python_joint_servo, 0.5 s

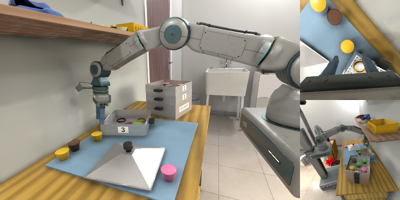R joints 8 67 -7 49 14 60 -55, 766 -109 105, 10 8 -99, 62 -78 0, 63. Torso joints 537. Camera 402 543 382, 18 -95 -27, -98 -18 -4
arm.servo_j([0.138, 1.162, -0.117, 0.859, 0.241, 1.051, -0.964])
arm.gripper.move(0.063)
torso.move(0.537)

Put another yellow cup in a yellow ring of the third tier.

arm.servo_j([0.112, 1.219, -0.107, 0.831, 0.265, 0.984, -0.897])
